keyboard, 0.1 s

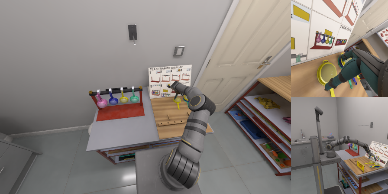R 313 669 630, 0 100 0, 83 0 55, 81, tips 13 -9 104, 18 87 105, 3 88 106. Base. Head -8 47. Camera 1554, 0 73 68, 100 0 0

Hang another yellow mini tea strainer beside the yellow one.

> a1 f8 q1 l1
